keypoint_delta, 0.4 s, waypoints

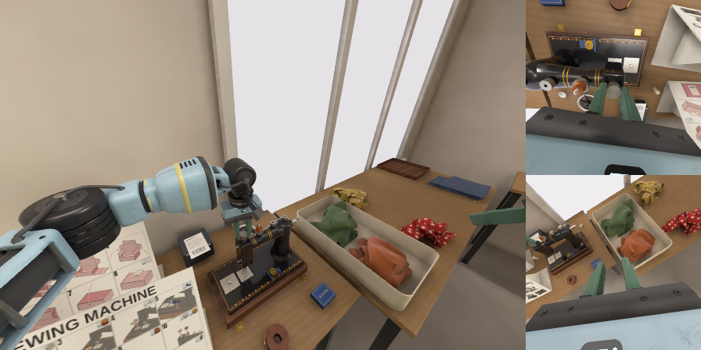R 415 215 253, -16 73 66, 97 1 23, 30. L -61 411 407, 0 100 0, -92 0 -40, 25. Base. Camera 1464, 0 45 89, 100 0 0

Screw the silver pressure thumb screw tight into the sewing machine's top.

R500500499 L500500499506500536494500464 B500500500
